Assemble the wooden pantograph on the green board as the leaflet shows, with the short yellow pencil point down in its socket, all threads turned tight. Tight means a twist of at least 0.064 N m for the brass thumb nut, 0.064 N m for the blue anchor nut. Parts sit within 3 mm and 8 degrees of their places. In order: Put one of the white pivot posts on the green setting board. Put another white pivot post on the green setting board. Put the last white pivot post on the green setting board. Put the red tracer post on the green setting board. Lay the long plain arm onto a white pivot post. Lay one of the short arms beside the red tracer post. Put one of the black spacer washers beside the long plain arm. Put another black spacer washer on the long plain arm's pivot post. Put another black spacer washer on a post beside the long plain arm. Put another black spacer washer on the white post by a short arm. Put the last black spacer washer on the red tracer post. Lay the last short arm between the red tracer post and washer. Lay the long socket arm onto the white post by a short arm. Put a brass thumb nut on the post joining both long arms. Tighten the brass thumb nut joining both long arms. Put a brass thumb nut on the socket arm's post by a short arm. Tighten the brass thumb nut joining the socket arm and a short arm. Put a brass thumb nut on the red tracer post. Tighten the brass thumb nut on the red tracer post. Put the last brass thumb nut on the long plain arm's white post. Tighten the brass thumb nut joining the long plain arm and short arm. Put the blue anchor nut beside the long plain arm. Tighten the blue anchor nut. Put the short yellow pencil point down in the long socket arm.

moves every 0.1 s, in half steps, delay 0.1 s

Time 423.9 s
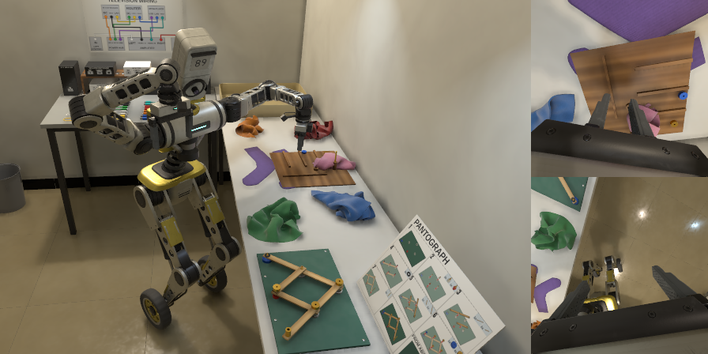C531 R436649546500600500431500428110e372628548 L548718686501600499515501599034e510674745

L496500561502426501500e453504527
L496500561500426500500e451506522
L496500561500428500500
L496500561500428500500
L496500561500426500500
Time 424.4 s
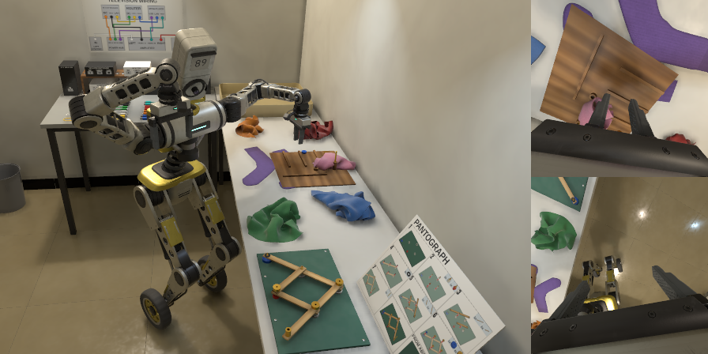C531 R436649546500600500431500428110e372628548 L547718702500600500450500586034e497676752

L496500561500426500500e456500513
L496500561501426503500e463500512
L496500561501428503500e460482508
L499500559500428500500
L502500556501426498500
